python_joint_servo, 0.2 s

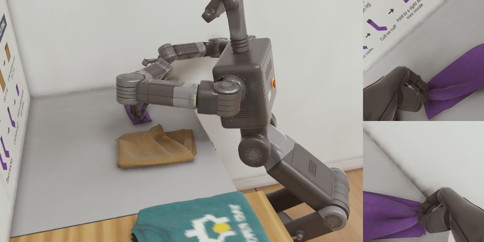R joints 69 53 -62 117 34 -107 93, 509 -305 832, 5 -5 -100, 70 -71 8, 0, tips 17 44 122, 21 58 126, 5 53 125, -13 49 122, -27 51 110. L joints 103 9 -100 104 62 -102 127, 469 -5 833, 0 0 -100, -84 -54 0, 0, tips 15 -46 122, 22 -57 126, 4 -55 125, -13 -50 122, -27 -52 109. Torso joints 192. Base. Camera -231 1507 1746, 28 -82 -50, -95 -30 -5
right.servo_j([1.202, 0.925, -1.080, 2.048, 0.588, -1.875, 1.624])
right.gripper.move(0.000)
right.move_thumb(0.017, 0.044, 0.122)
right.move_index(0.021, 0.058, 0.126)
right.move_middle(0.005, 0.053, 0.125)
right.move_ring(-0.013, 0.049, 0.122)
right.move_little(-0.027, 0.051, 0.110)
left.servo_j([1.790, 0.149, -1.751, 1.824, 1.086, -1.787, 2.225])
left.gripper.move(0.000)
left.move_thumb(0.015, -0.046, 0.122)
left.move_index(0.022, -0.057, 0.126)
left.move_middle(0.004, -0.055, 0.125)
left.move_ring(-0.013, -0.050, 0.122)
left.move_little(-0.027, -0.052, 0.109)
torso.move(0.192)
base.move(0.000, 0.000, 0.000)

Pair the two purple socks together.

right.servo_j([1.185, 0.934, -1.078, 2.051, 0.591, -1.865, 1.636])
right.move_thumb(0.022, 0.081, 0.098)
right.move_index(0.019, 0.031, 0.113)
right.move_middle(0.005, 0.041, 0.119)
right.move_ring(-0.013, 0.050, 0.122)
left.servo_j([1.782, 0.143, -1.761, 1.827, 1.081, -1.782, 2.240])
left.move_thumb(0.021, -0.081, 0.099)
left.move_index(0.019, -0.030, 0.112)
left.move_middle(0.005, -0.044, 0.119)
